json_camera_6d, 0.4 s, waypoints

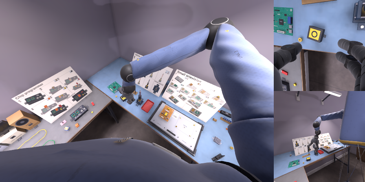R -97 47 779, -19 26 94, 70 71 -5, 74, tips 0 -49 177, 15 48 178, -15 47 178. Base. Head 14 54. Camera 1573, 0 -58 -81
{"arm": {"position": [-0.097, 0.047, 0.779], "rotation": [0.684, -0.654, 0.323, 0.703, 0.709, -0.052], "gripper": 0.074, "thumb": [0.000, -0.049, 0.177], "index": [0.015, 0.048, 0.178], "middle": [-0.015, 0.047, 0.178]}, "base": [0.000, 0.000, 0.000], "head": [0.243, 0.947]}

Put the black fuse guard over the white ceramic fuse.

{"arm": {"position": [-0.129, 0.027, 0.841], "rotation": [0.782, -0.508, 0.361, 0.624, 0.645, -0.442], "gripper": 0.074, "thumb": [0.000, -0.049, 0.177], "index": [0.015, 0.048, 0.178], "middle": [-0.015, 0.048, 0.178]}, "base": [0.000, 0.000, -0.001], "head": [0.243, 0.947]}
